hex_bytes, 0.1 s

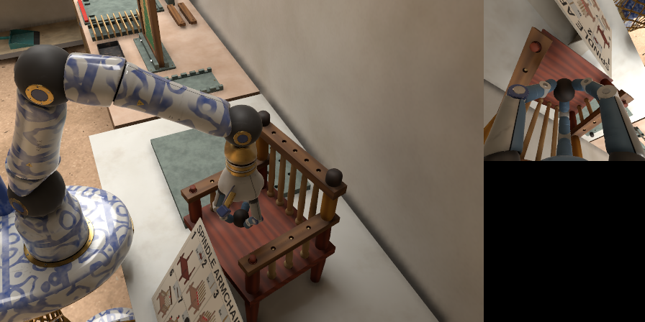R -7 750 631, -1 100 2, -62 -2 78, 28, tips 0 -22 146, 19 11 147, -20 11 146. Base. Camera 1064, 0 68 73, 100 1 0

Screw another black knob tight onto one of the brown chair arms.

8826ED80D80880D750E74800800800800800800800800800800800800
